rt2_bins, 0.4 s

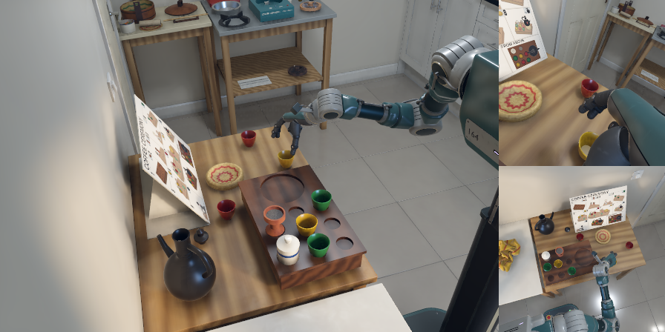R 386 -477 997, 36 2 -93, 21 -98 6, 86, tips 15 -4 124, 24 97 126, 6 97 125, -10 40 66, -21 39 60. Base. Camera 775 615 1836, -19 -76 -63, -96 28 -6

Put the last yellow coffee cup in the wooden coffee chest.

0 104 92 93 139 121 77 27 128 128 128 128 128 128 128 128 128 128 128 128 128 128 128 128 128 128
